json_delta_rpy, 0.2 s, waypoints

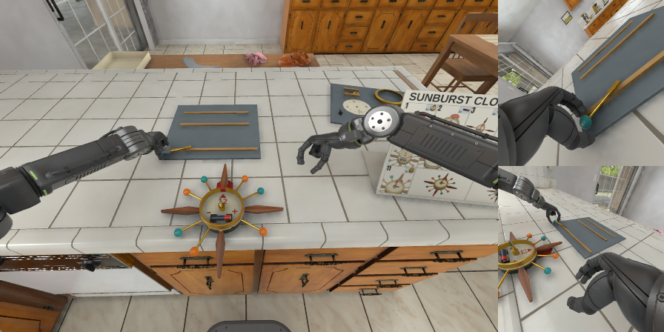R 500 -165 118, -35 36 -87, 83 54 -11, 31, tips 13 17 104, 19 61 105, 5 61 105, -8 34 55, -18 33 50. L 650 291 25, 17 1 -99, -98 -6 -17, 35, tips 12 -16 104, 20 -63 105, 5 -63 106, -8 -34 55, -18 -33 50. Base. Head -1 49. Camera 132 -1 544, 65 -1 -76, -1 -100 0

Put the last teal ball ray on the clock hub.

{"right": {"position": {"x": -0.1, "y": 0.0, "z": 0.0}, "thumb": {"thumb_x": -0.4, "thumb_y": -0.6, "thumb_z": 0.0}, "index": {"index_x": 0.0, "index_y": -0.3, "index_z": -0.1}, "middle": {"middle_x": 0.0, "middle_y": -0.6, "middle_z": -0.1}, "ring": {"ring_x": 0.0, "ring_y": -0.1, "ring_z": 0.0}, "little": {"little_x": 0.5, "little_y": 0.2, "little_z": -0.7}}, "left": {"position": {"x": 0.2, "y": 0.0, "z": 0.1}, "grip": 0.32, "thumb": {"thumb_x": 0.0, "thumb_y": -5.0, "thumb_z": 0.0}, "index": {"index_x": 0.0, "index_y": 5.0, "index_z": 0.0}, "middle": {"middle_x": 0.0, "middle_y": 6.0, "middle_z": 0.0}, "ring": {"ring_x": 0.0, "ring_y": 0.0, "ring_z": 0.1}, "little": {"little_x": 0.2, "little_y": 0.4, "little_z": -0.4}}}
